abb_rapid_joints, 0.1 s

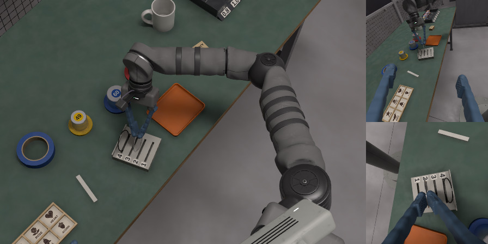R joints 73 55 -78 84 -106 103 -104, 529 -293 906, -18 40 -90, 98 17 -12, 0. L joints 21 42 -1 143 -117 94 -63, 379 109 1105, 27 -84 -47, -92 -9 -37, 124. Camera 110 293 2447, 19 -40 -90, -86 -50 4
T_ROB_R: MoveAbsJ [72.9,54.9,-77.9,84.3,-106.0,103.2,-103.8], vmax, fine, tool0;
T_ROB_R: g_MoveTo 0.3;
T_ROB_L: MoveAbsJ [20.9,42.5,-1.0,142.9,-116.7,93.9,-63.2], vmax, fine, tool0;
T_ROB_L: g_MoveTo 124.0;

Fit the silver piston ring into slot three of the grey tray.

T_ROB_R: MoveAbsJ [70.2,56.6,-75.0,87.1,-105.6,96.1,-101.6], vmax, fine, tool0;
T_ROB_R: g_MoveTo 0.0;
